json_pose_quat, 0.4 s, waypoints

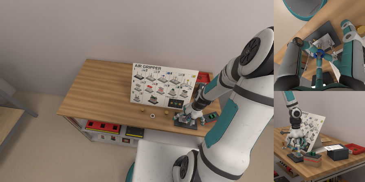R 409 -75 66, 0 0 -100, 100 -4 0, 25, tips 0 -21 131, 90 -29 145, 12 17 132, -12 16 132, -89 -29 145. Base. Camera 13 198 867, 56 9 -82, 16 -99 0
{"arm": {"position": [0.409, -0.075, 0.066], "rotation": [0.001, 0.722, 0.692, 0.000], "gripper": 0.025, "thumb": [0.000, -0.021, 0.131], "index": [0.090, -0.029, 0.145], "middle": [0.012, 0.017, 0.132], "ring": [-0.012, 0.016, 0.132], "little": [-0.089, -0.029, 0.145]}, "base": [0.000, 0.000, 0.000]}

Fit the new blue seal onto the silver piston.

{"arm": {"position": [0.408, -0.076, 0.053], "rotation": [0.001, 0.721, 0.693, 0.000], "gripper": 0.011, "thumb": [0.000, -0.017, 0.130], "index": [0.089, -0.029, 0.145], "middle": [0.010, 0.013, 0.130], "ring": [-0.009, 0.013, 0.130]}}
